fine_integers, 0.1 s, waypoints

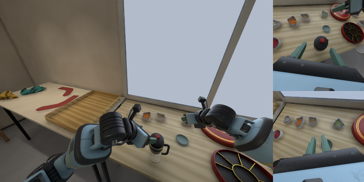R 672 -168 203, 67 24 -70, 34 -94 -1, 19. L 502 40 225, 58 -44 -69, -60 -80 0, 80. Base. Camera 212 20 579, 88 20 -44, 22 -97 0
67152,-16770,20250,-27373,-4710,-11434,1948,50219,4037,22525,25337,-8467,10919,7955,0,0,0

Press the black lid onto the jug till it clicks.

67098,-16704,20235,-27274,-4787,-11467,1948,49022,6382,23421,25366,-8512,10918,7955,4,-12,0
